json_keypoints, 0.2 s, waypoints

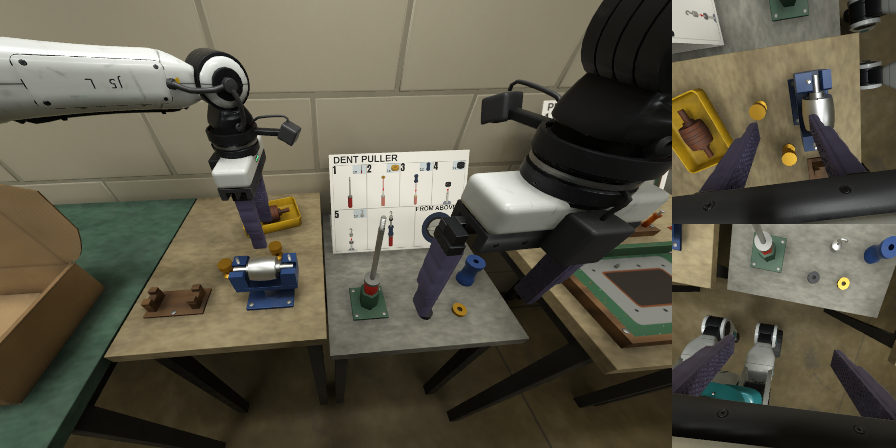R 280 -200 214, 0 0 -100, 0 -100 0, 128. L 503 97 150, -1 0 -100, -100 4 1, 66. Base. Camera 152 -10 475, 73 -9 -68, -12 -99 0
{"right": {"points": [279.6, -199.7, 333.5, 279.7, -125.7, 213.5, 279.6, -273.7, 213.5]}, "left": {"points": [503.9, 97.7, 270.0, 459.9, 99.0, 150.4, 545.8, 95.5, 149.7]}, "base": [0.0, 0.0, 0.000]}

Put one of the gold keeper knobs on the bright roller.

{"right": {"points": [280.5, -199.9, 333.4, 280.5, -125.8, 213.4, 280.5, -273.8, 213.3]}, "left": {"points": [542.1, 92.2, 240.0, 504.6, 93.8, 119.9, 580.5, 91.2, 120.2]}, "base": [-0.1, -0.1, 0.000]}
